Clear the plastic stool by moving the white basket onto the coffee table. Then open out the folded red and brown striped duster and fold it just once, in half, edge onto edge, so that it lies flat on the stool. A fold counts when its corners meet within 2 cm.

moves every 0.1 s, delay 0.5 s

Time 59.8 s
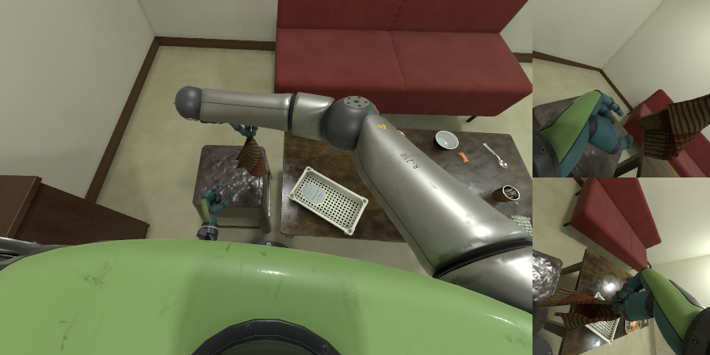C566 R488636349536591479551500586000t515536625i524549625m505549626r490543556l478542551e537577310 L461689321565510575576500435026t515482624i515425626m506456574r490460566l478461560e400624244

L503501517500505500500
L504502530500509499500
L506502539501511499500
L508502542501511500500
L510502536500509500500
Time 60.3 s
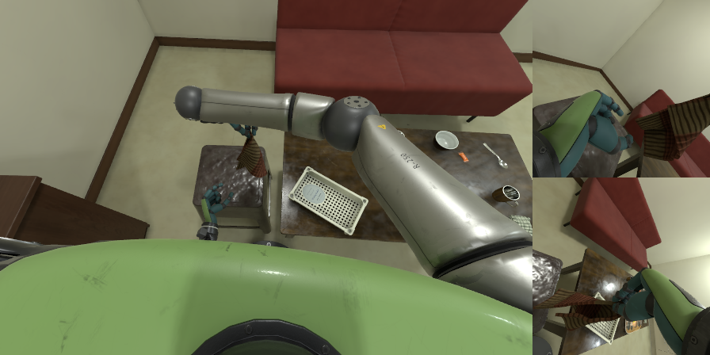C566 R488636349536591479551500586000t515536625i524549625m505549626r490543556l478542551e537577310 L461689321565511575575500434026t515482624i515425626m506456574r490460566l478461560e401624245

L512501527500506500500
L514500519
L515500514
L514500511
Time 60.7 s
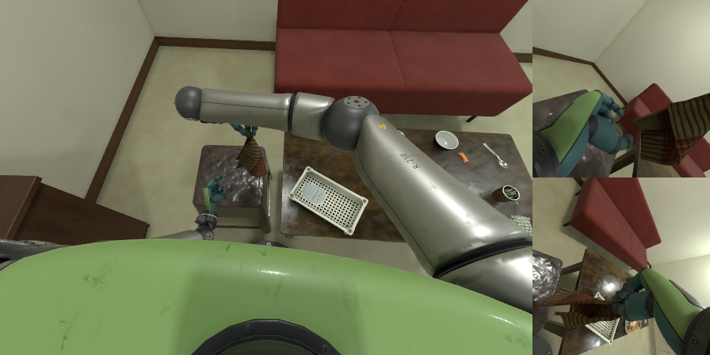C566 R488636349536591479551500586000t515536625i524549625m505549626r490543556l478542551e537577311 L463690335575509566566500425026t515482624i515425626m506456574r490460566l478461560e402624256

L511500509e508501509
L507500505e505500507
L503500502e502500502
hold
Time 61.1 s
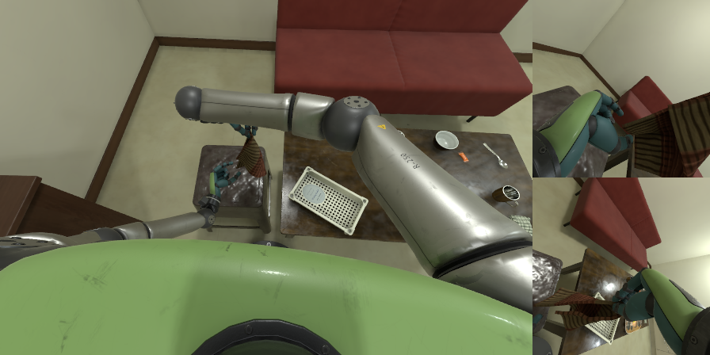C566 R488636349536591479551500586000t515536625i524549625m505549626r490543556l478542551e537577310 L469690345580509560560500420026t515482624i515425626m506456574r490460566l478461560e407625262

hold
hold
hold
hold
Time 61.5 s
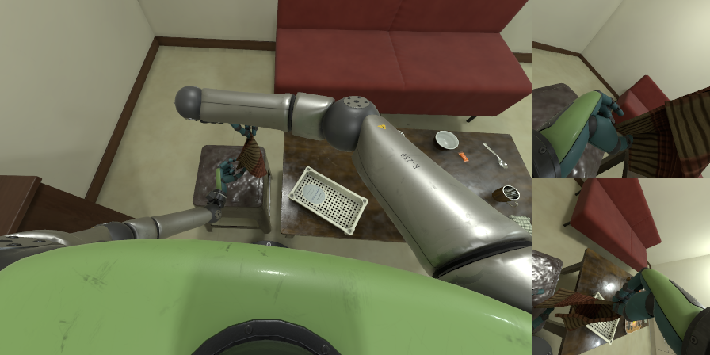C566 R488636349536591479551500586000t515536625i524549625m505549626r490543556l478542551e537577310 L473690349580509560560501420026t515482624i515425626m506456574r490460566l478461560e410626265

hold
Lt500497500i500503500
Lt500495500i500505500
Lt500495500i500506500
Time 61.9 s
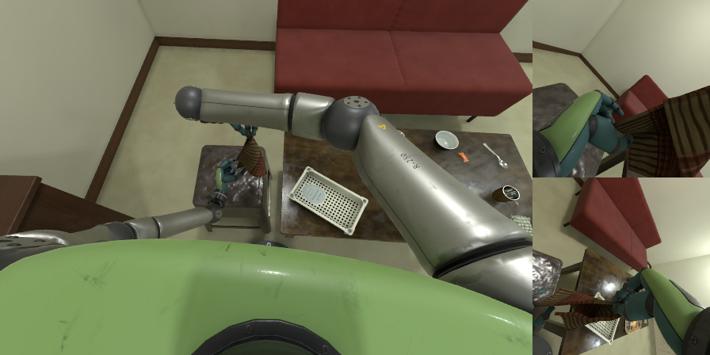C566 R488636349536591479551500586000t515536625i524549625m505549626r490543556l478542551e537577310 L473690349580509560560501420026t515482624i515425626m506456574r490460566l478461560e410626265

Lt500495500i500506500
Lt500496500i500506500
Lt500496500i500506500
Lt500496500i500506500
Lt499496500i500506500
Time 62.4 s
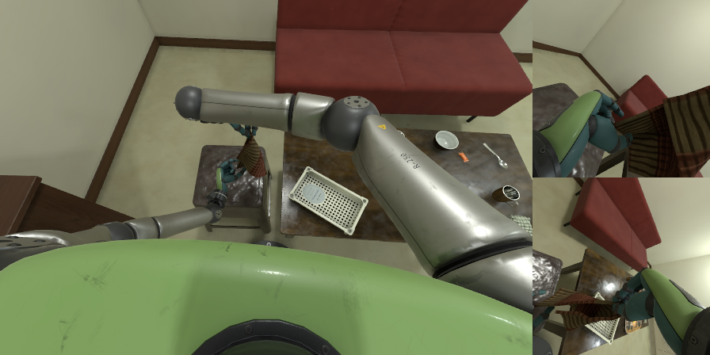C566 R488636349536591479551500586000t515536625i524549625m505549626r490543556l478542551e537577310 L473690349580509560560501420018t515477624i515430626m506456574r490460566l478461560e410626265

Lt500496500i501506500
Lt500496500i501506500
Lt500495500i501506500
Lt500495500i500506500
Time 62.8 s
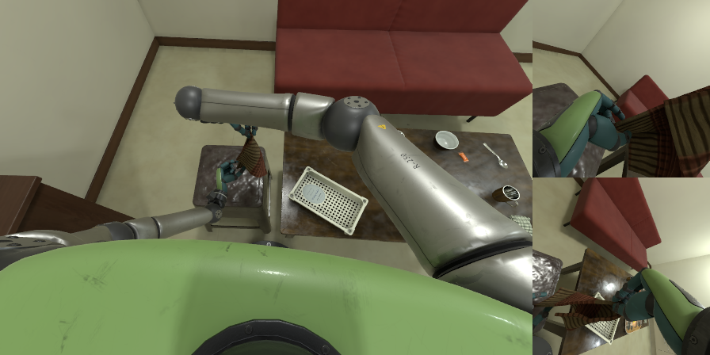C566 R488636349536591479551500586000t515536625i524549625m505549626r490543556l478542551e537577310 L473690349580509560560501420010t515472624i515438626m506456574r490460566l478461560e410626265

Lt500495500i501506499
Lt500495500i501507498
Lt500494500
Lt500493499
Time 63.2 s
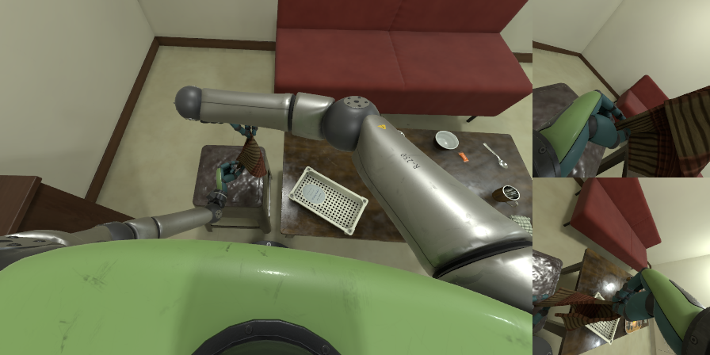C566 R488636349536591479551500586000t515536625i524549625m505549626r490543556l478542551e537577310 L473690349580509560560501420002t515467624i516444626m506456574r490460566l478461560e410626265

Lt500494498i500505499
Lt501489496i502511496m500500498r500500498l501500498
Lt502483494i503517494m500500497r500500497
Lt502480494i503516494m500500497r500500497l501499497
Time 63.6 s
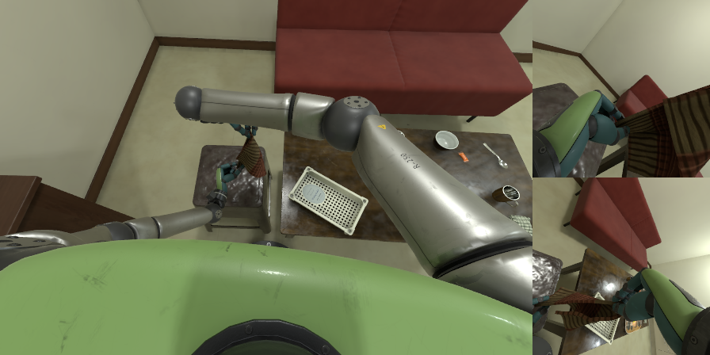C566 R488636349536591479551500586000t515536625i524549625m505549626r490543556l478542551e537577310 L473690349580509560560501420000t515464625i517447626m506456574r490460566l478461560e410626265

Lt501479493i502516493m500500497r500500497
Li502517493m500500497r500500497l501500497
Lm500500497r500500497l500500498
Lm500500497r500500497l500500498
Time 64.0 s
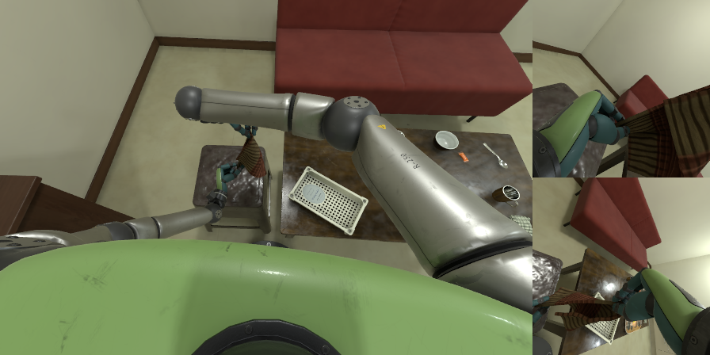C566 R488636349536591479551500586000t515536625i524549625m505549626r490543556l478542551e537577310 L473690349580509560560501420000t515465625i517449625m506456572r490460565l479461558e410626265

Lm500500497r500500497l500500498
Lm500500497l500499498
Lm500500497r500499498l500499498
hold
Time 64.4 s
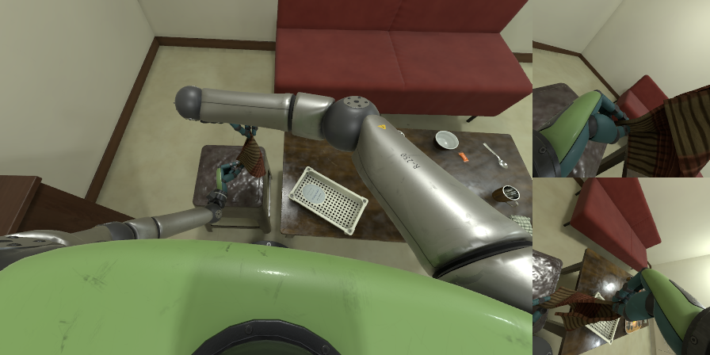C566 R488636349536591479551500586000t515536625i524549625m505549626r490543556l478542551e537577310 L473690349580509560560501420000t515463625i520449626m506456569r490460561l479461555e410626265

Lm500499498r500499498l500499499
Lr499499499l500499499
hold
Lr500499499
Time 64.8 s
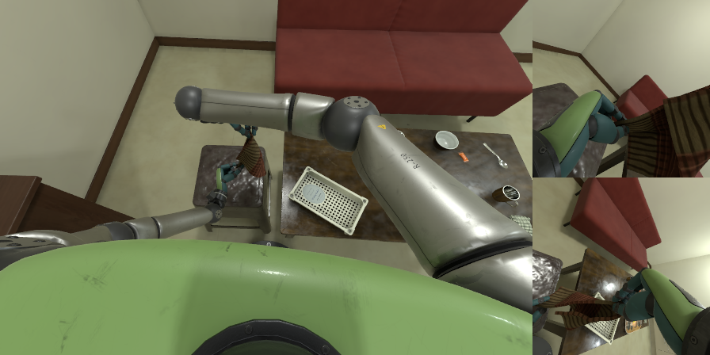C566 R488636349536591479551500586000t515536625i524549625m505549626r490543556l478542551e537577310 L473690349580509560560501420000t514463625i519449626m506456564r490459558l479459552e410626265

Lr500498499
hold
hold
hold
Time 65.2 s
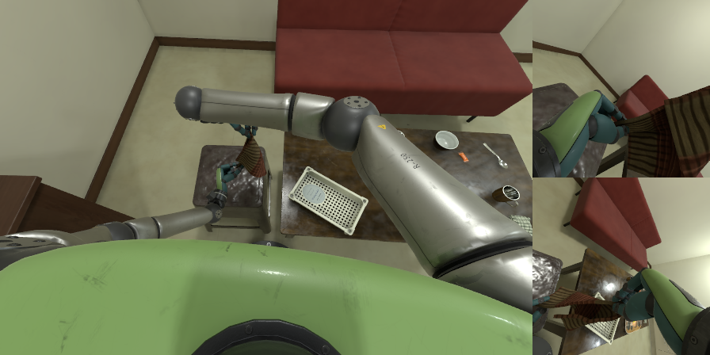C566 R488636349536591479551500586000t515536625i524549625m505549626r490543556l478542551e537577310 L473690349580509560560501420000t514463625i519449626m506455563r490458557l478458551e410626265

hold
hold
hold
hold
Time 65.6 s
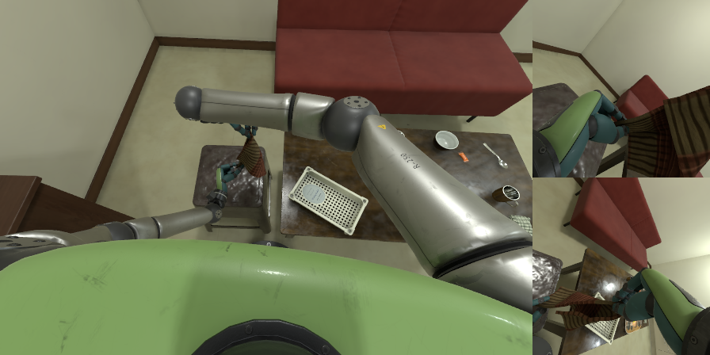C566 R488636349536591479551500586000t515536625i524549625m505549626r490543556l478542551e537577310 L473690349580509560560501420000t514463625i519449626m506455563r490457556l478458551e410626265

R501504497501496502500 L494499498500503504500
R502509493501492505500 L487498495500505509500
R504518488502486509500 L478497490501508515500
R506525483504481512500e544525494 L472496487501511521500
R508532480505478513500e551533487 L466496486502512525500
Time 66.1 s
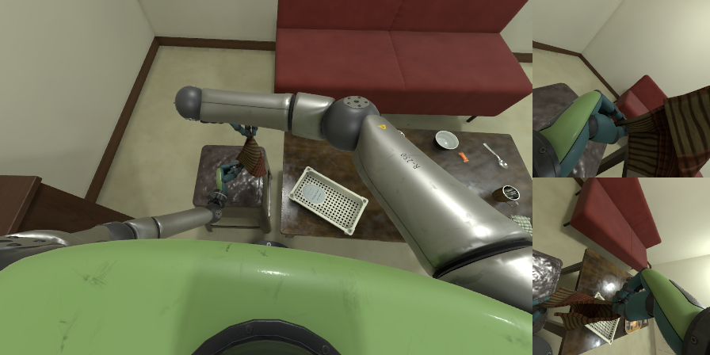C566 R488636349536591479551500586000t515536625i524549625m505549626r490543556l478542551e537577310 L473690349580509560560501420000t514463625i519449626m506455563r490457556l478458551e410626265

R508538479505476514500e553533482 L464495484502513526500
R506542480505476514500 L466495483501514525500
R504547480505476514500 L467496484501514525500
R499550480504476515500 L467496485502513526500
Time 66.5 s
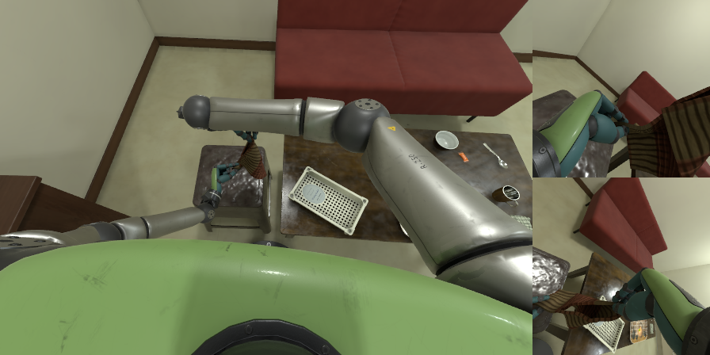C566 R489642346530594487537501593000t516536625i524549625m505548626r490543556l478542551e550583310 L466690345582523553552511415000t514463625i519449626m506455563r490457556l478458551e397619264

R494549481504477515500e527517480 L468496485502512525500
R490548482505478514500e518516482 L469496485501512524500
R488544484504479512500 L472497486501512522500
R489533488503484509500 L479497489501509517500
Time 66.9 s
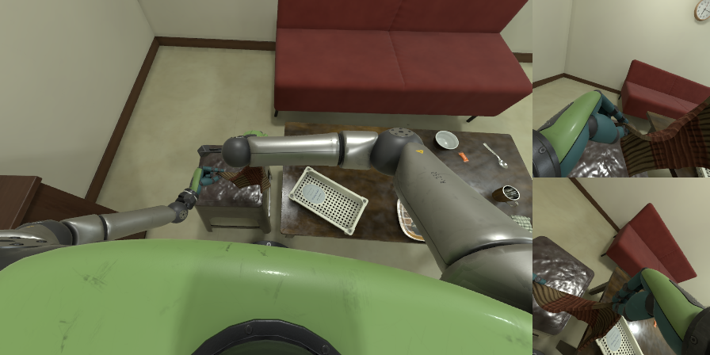C566 R491662336509600504497496600000t516536625i524549625m505548625r490543556l478542551e571596302 L449689337574557536522530407000t514464625i519449626m506455563r490457556l478458551e380605262

R493521493502490507500 L486498493501506511500
R496511497501495504500 L493499497
L498500500500501501500
hold
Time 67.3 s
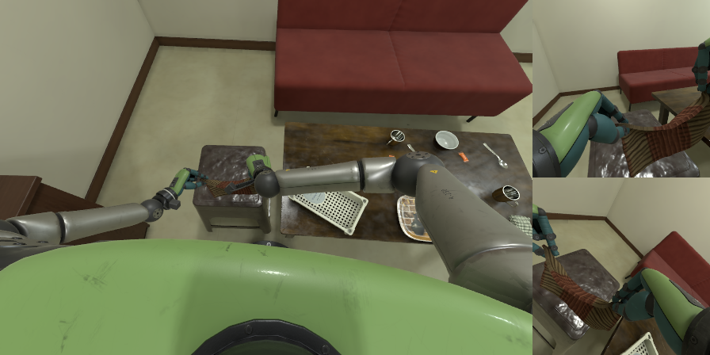C566 R487681329489599509469488594000t516536625i524549625m505548625r490543556l478542551e579603294 L436689331556578527496535406000t514464625i519449626m506455563r490457556l478458551e370592260

hold
L500500500
hold
hold
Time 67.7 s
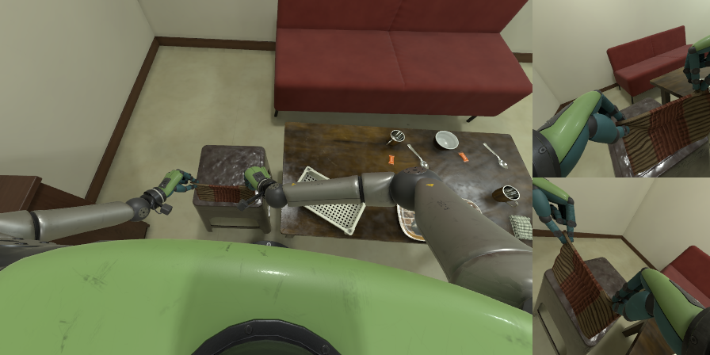C566 R484689326480598509458483589000t516536625i524549625m505548625r490543556l478542551e580606290 L431688328547585524484534407000t514464625i519449626m506455563r490457556l478458551e368589259

hold
R500500501
hold
hold
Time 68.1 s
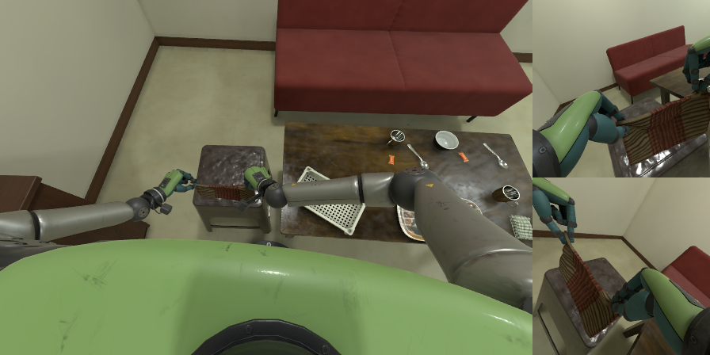C566 R484688326480598509458483589000t516536625i524549625m505548625r490543556l478542551e580606290 L431688328547585524484534407000t514464625i519449626m506455563r490457556l478458551e368589259

hold
hold
hold
hold
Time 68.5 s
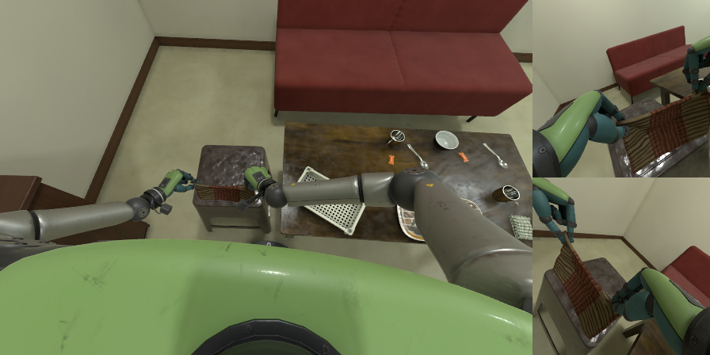C566 R484688327480598509458483589000t516536625i524549625m505548625r490543556l478542551e579606290 L431688328547585524484534407000t514464625i519449626m506455563r490457556l478458551e368589259

hold
hold
hold
hold
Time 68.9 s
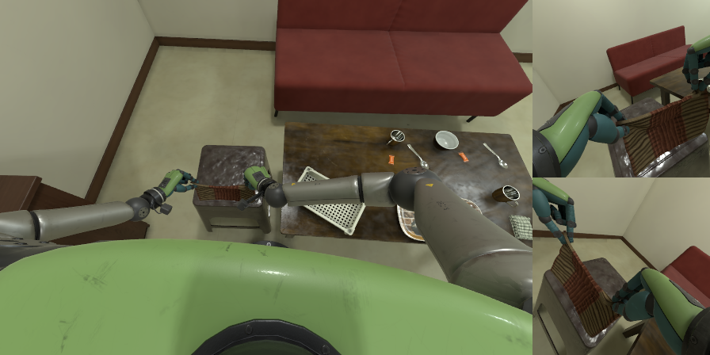C566 R484688327480598509458483589000t516536625i524549625m505548625r490543556l478542551e579606291 L431688328547585524484534407000t514464625i519449626m506455563r490457556l478458551e368589259

hold
hold
hold
hold
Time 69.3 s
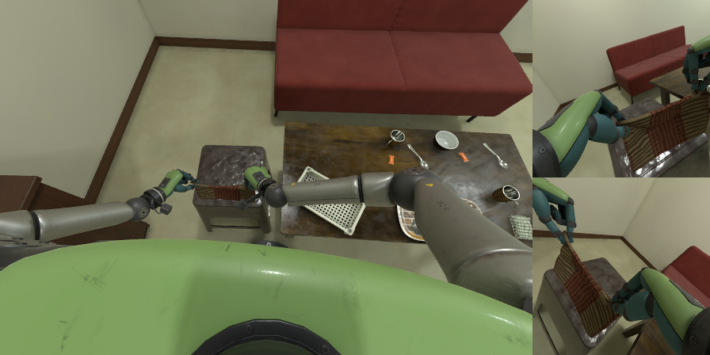C566 R484688327480598509458483589000t516536625i524549625m505548625r490543556l478542551e579606290 L431688328547585524484534407000t514464625i519449626m506455563r490457556l478458551e368589259

hold
hold
hold
hold
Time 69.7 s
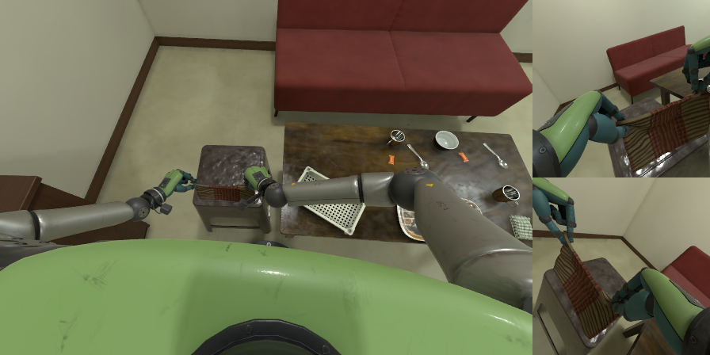C566 R484688327480598509458483589000t516536625i524549625m505548625r490543556l478542551e579606290 L431688328547585524484534407000t514464625i519449626m506455563r490457556l478458551e368589259

hold
hold
hold
hold
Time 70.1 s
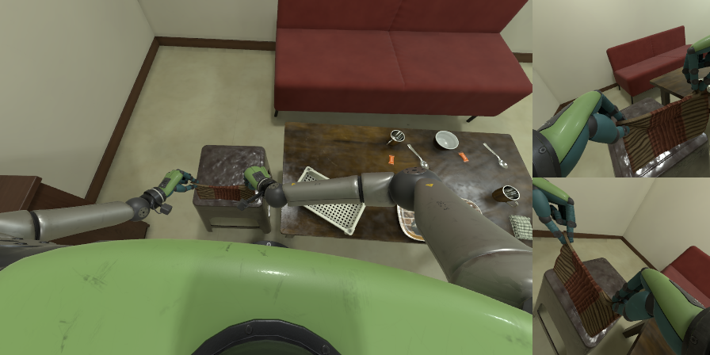C566 R484688327480598509458483589000t516536625i524549625m505548625r490543556l478542551e579606290 L431688328547585524484534407000t514464625i519449626m506455563r490457556l478458551e368589259

hold
hold
hold
hold
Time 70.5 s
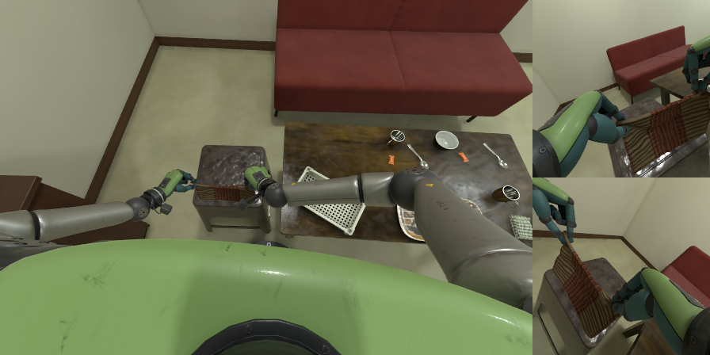C566 R484688327480598509458483589000t516536625i524549625m505548625r490543556l478542551e579606290 L431688328547585524484534407000t514464625i519449626m506455563r490457556l478458551e368589259

hold
hold
R500502502 L500503502500500501500
R500504504 L500507504499499502500
R500507508501500499500 L501511508499498504500
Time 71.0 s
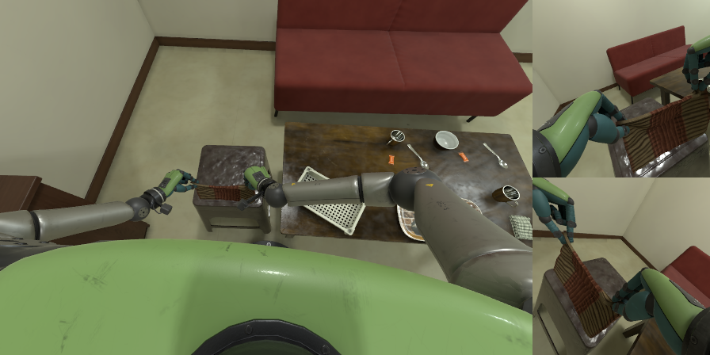C566 R484688327480598509458483589000t516536625i524549625m505548625r490543556l478542551e579606290 L431688328547585524484534407000t514464625i519449626m506455563r490457556l478458551e368589259

R500511511501500498500 L501516511499498505500
R500514512501500498500e489501503 L501519512499498506500
R500515512501500498500 L501519514499498508500e512516505
R500518514501501498500 L501520514498498509500
R499521514501501497500 L501520515497497510500
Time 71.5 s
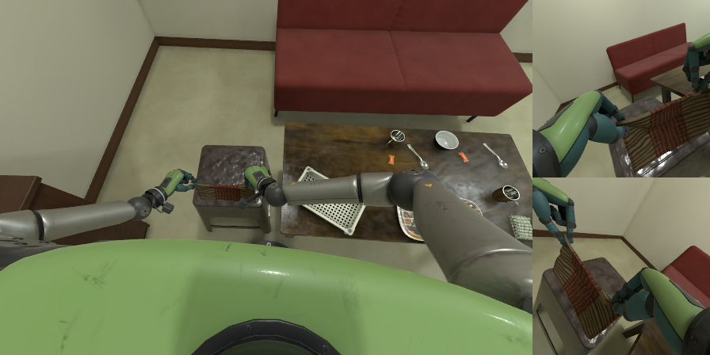C566 R484691329481598510458482589000t516536625i524549625m505548625r490543556l478542551e578607290 L431692330543587523485533407000t514464625i519449626m506455563r490457556l478458551e369591260

R500521514502501497500 L502519514497497510500
R500521516502500497500 L503519515498498511500
R500522517502500497500 L502519517498498511500
R499522517501501497500e475506497 L501518518498497511500
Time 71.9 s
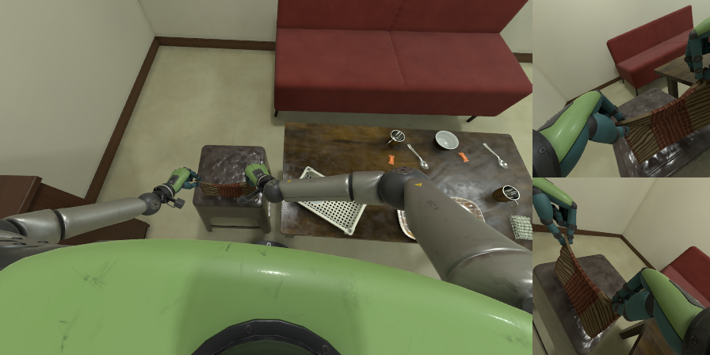C566 R484697335484598511458483589000t516536625i524549625m505548625r490543556l478542551e573608291 L431700336533591523484529406000t514464625i519449626m506455563r490457556l478458551e375599261

R500520517501501498500e474505496 L501517517498498510500
R500518516502501498500e476508492 L501516516498499508500
R500515514e477510488 L501514514499499506500
R500514512501500499500e477509487 L501512512499499505500
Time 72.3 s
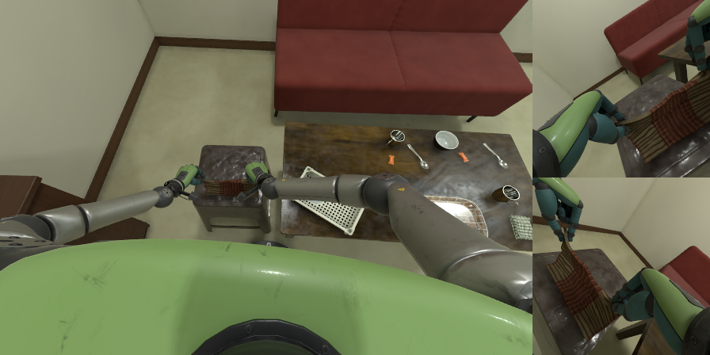C566 R485707341488598514457483589000t516536625i524549625m505548625r490543556l478542551e564612289 L431709343518596520484523404000t514464625i519449626m506455563r490457556l478458551e381605266

R500510510e481507490 L500509509499499503500
R500506506500500499500e487504493 L500505506500499502500
R500503502
L500501501
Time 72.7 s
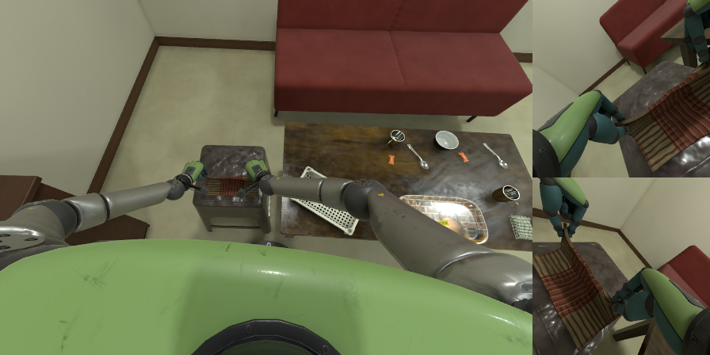C566 R485716349491598515458482589000t516536625i524549625m505548625r490543556l478542551e553615286 L432716350505598518483518403000t514464625i519449626m506455563r490457556l478458551e389609274

hold
hold
hold
hold
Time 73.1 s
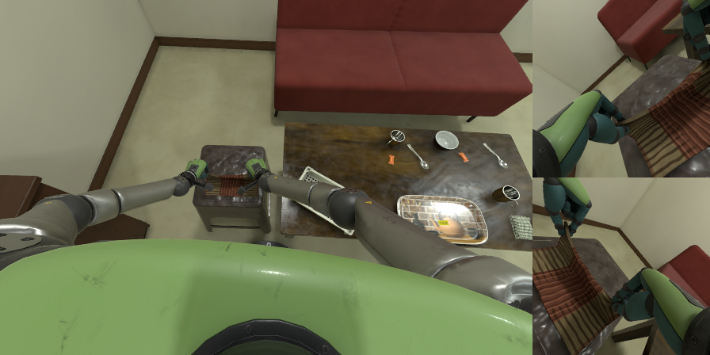C566 R485718351492599515457483589000t516536625i524549625m505548625r490543556l478542551e547617283 L432718353503598517484518403000t514464625i519449626m506455563r490457556l478458551e392610277

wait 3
Re499496505
Re498493509
Re497492509
Re497493508
R500501497 L500501497499500500500
R500503493499500501500 L500502494
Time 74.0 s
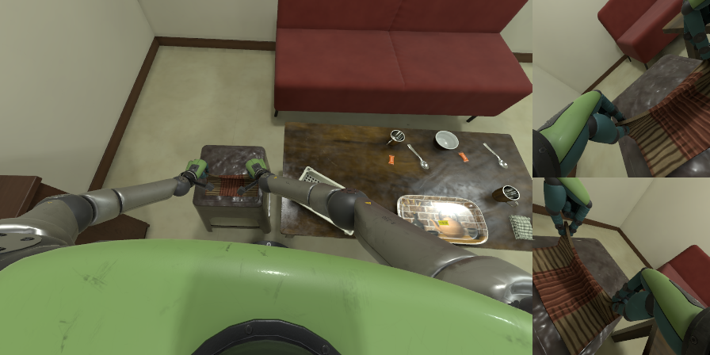C566 R485718351492599515458483589000t516536625i524549625m505548625r490543556l478542551e547617283 L432718353503598517484518403000t514464625i519449626m506455563r490457556l478458551e392610277

R501506488497500501500 L500505489498500500500
R501509483495499502500 L500509483497500501500
R500511481495499503500 L500512482496500501500
R500513482495499503500 L500514482496500500500
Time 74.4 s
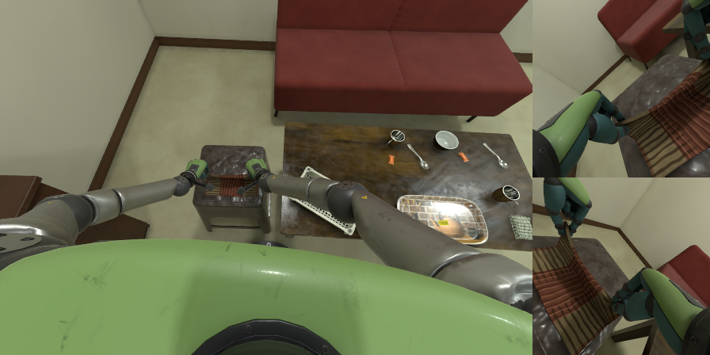C566 R485718351492598516458483589000t516536625i524549625m505548625r490543556l478542551e546614286 L432718352503598517484517403000t514464625i519449626m506455563r490457556l478458551e392610277

R500514486496499502500 L500515485496500500500
R500513490497500502500 L499515488496500501500
R500512494497500502500 L500515492497500501500
R500511496 L500514494497500501500
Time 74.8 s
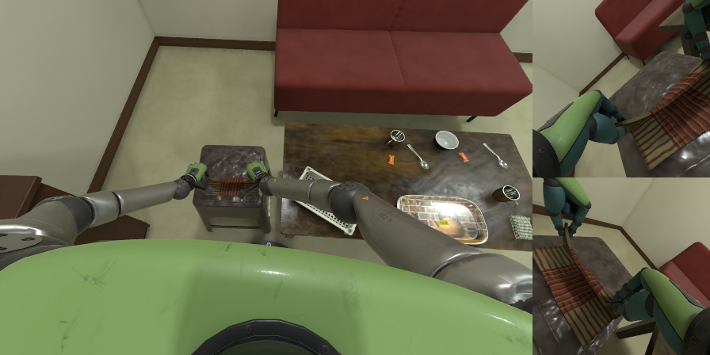C566 R485722344489599510457486589000t516536625i524549625m505548625r490543556l478542551e548616284 L432722346502599513484513402000t514464625i519449626m506455563r490457556l478458551e392611275

R500509497499500500500 L500510496
R501507497499500500500 L500507498
R500503498 L499504499499500500500
R500502499
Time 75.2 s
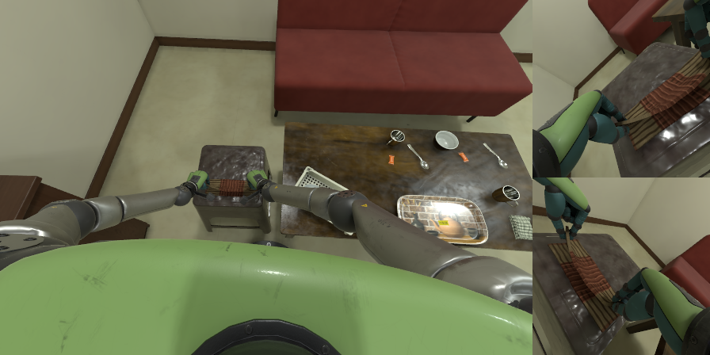C566 R485727339486599505457490590000t516536625i524549625m505548625r490543556l478542551e545619280 L431728340501600508484508402000t514464625i519449626m506455563r490457556l478458551e395614274

hold
hold
hold
hold
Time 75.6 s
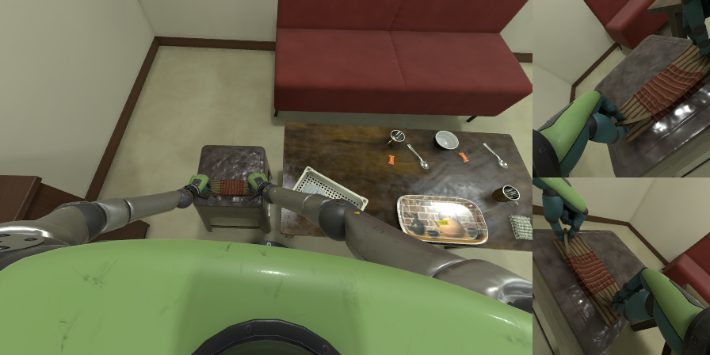C566 R485731338485599503457491590000t516536625i524549625m505548625r490543556l478542551e541621276 L431732339501600506484506402000t514464625i519449626m506455563r490457556l478458551e397615274

Rt500515495i499494498m501496498r500499501l501499501 Lt502484495i500512495m500500501r500501501
Rt500503498i501509502m502508500r500500503l500500503 Lt501497498i498498499m500501505r500502504l500501501
Rt499489499i501518501m501519500r500498508l501498507 Lt501510499i497484500m500500506r500502507l501502505
Rt499485499i500520501m500519500r500498508l501498507 Lt502515500i498480500m500501508r500502508l501502508
Rt499485500i500517498m500517500 Lt501515500i498481500m500502505
Rt500493500i499509499m500508500r500499503l500499502 Lt500507500i499491500m500501504
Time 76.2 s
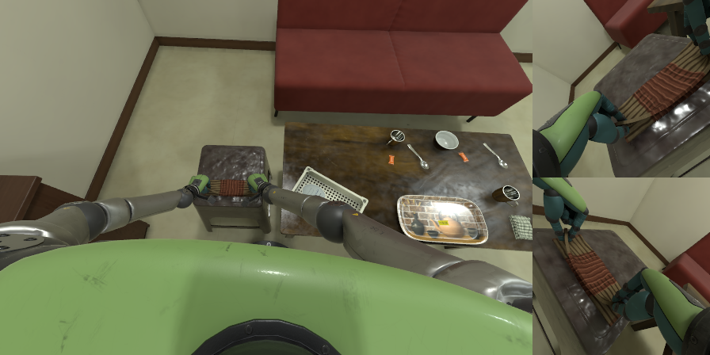C566 R485731338485599503457491590000t516536625i524549625m505548625r490543556l478542551e540621276 L431732339501600505484505401000t514464625i519449626m506455563r490457556l478458551e397615274

Rt500498500 Li500498500m500500502r500500501
Rl500500501 Lr500500501
Lm500499501
hold
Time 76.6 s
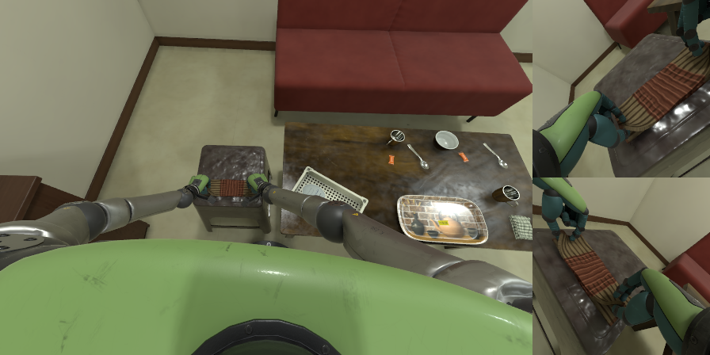C566 R485731338485599503457491590026t515526624i525566627m506566625r490541564l479540558e540621276 L431732339501600505484505401015t515474625i516433626m506456571r490460564l479461558e397615274

hold
hold
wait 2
R501499499 L499500500
R503498498 L497498499
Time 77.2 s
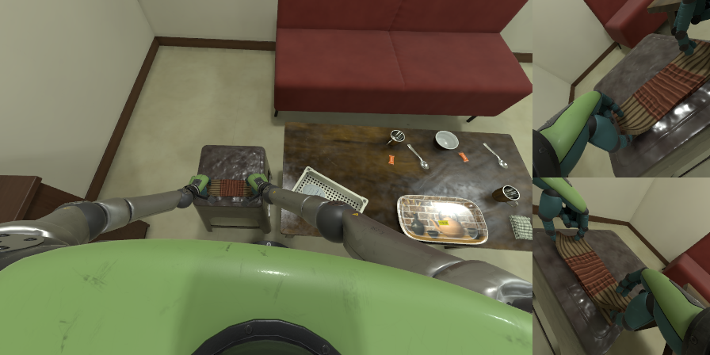C566 R485731338485599503457491590035t515522624i524572626m507572625r490540566l479539560e540621276 L431732339501600505484505401021t515478625i515428626m506456574r490460566l479461559e397615274

R507496497 L494495497
R509493495 L491493495
R512489494e536499506 L488489494
R513484493 L486484493
R515475491 L485475491
R516465488 L485465490
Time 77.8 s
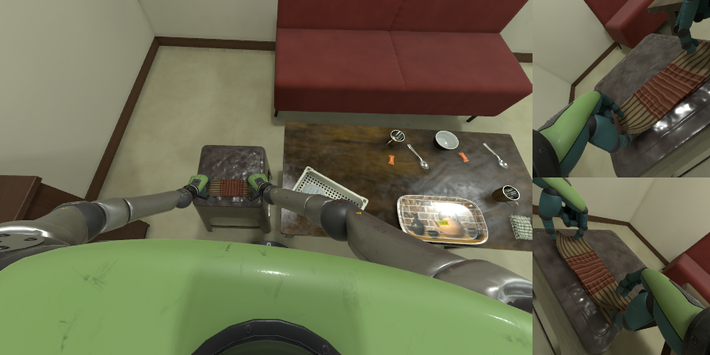C566 R486730337485599503457491590035t515522624i524572626m507572625r490540566l479539560e545620278 L430731338501600505484505401021t515478625i515428626m506456574r490460566l479461559e395614274

R517459486 L484458489
R515457486e543476514 L484457489
R512463490e532478512 L487463490
R508474493e521484507 L491474493
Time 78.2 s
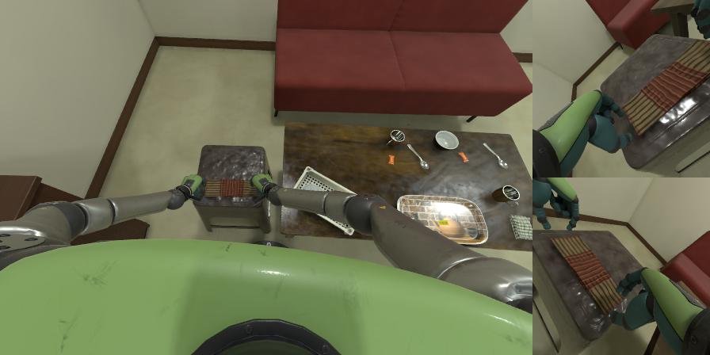C566 R492722334486599503457491590035t515522624i524572626m507572625r490540566l479539560e563618282 L424724335501600505484505401021t515478625i515428626m506456574r490460566l479461559e386607272

R504486495 L496486497
L498495499
hold
hold
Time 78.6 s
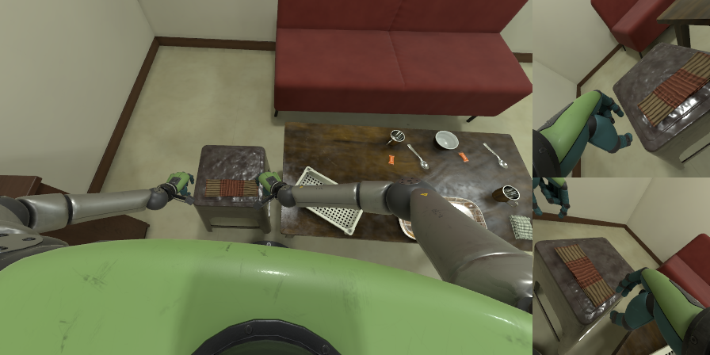C566 R499703328486599503457491590035t515522624i524572626m507572625r490540566l479539560e582609287 L417705330501600505484505401021t515478625i515428626m506456574r490460566l479461559e372592270

hold
hold
hold
hold
